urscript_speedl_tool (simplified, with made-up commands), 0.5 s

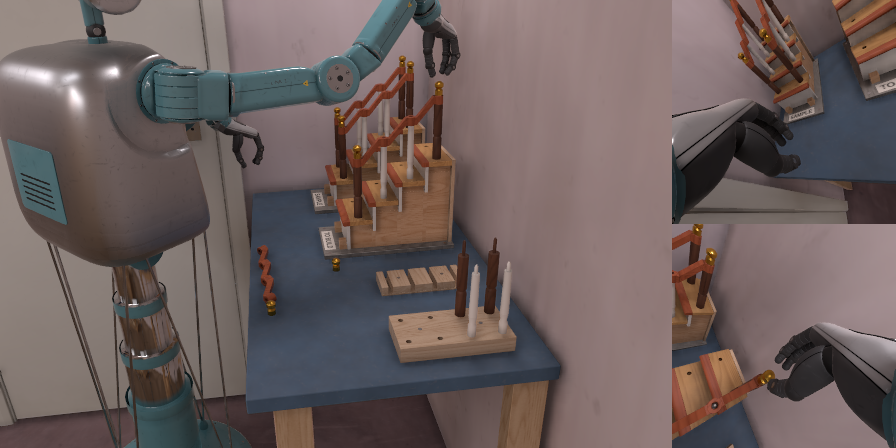R 236 258 1410, 0 100 1, 80 0 60, 26, tips 15 26 124, 24 67 125, 6 67 125. L -271 536 1610, 5 100 3, -79 6 -60, 25, tips 15 -27 124, 24 -66 125, 6 -67 125. Base. Camera 1597, -2 42 91, 100 4 0

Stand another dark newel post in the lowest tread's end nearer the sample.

right: speedl(in_tool([-0.065, -0.023, -0.016, 0.00, 0.00, 0.03]), a=5)
right: rq_move(171)
right: set_thumb([-0.001, -0.006, 0.000])
right: set_index([0.000, 0.006, 0.000])
right: set_middle([0.000, 0.006, 0.000])
left: speedl(in_tool([0.000, 0.000, 0.000, 0.00, 0.00, 0.00]), a=5)
left: rq_move(189)
left: set_thumb([0.000, 0.000, 0.000])
left: set_index([0.000, 0.000, 0.000])
left: set_middle([0.000, 0.000, 0.000])
set_base([0.000, 0.000, 0.000])
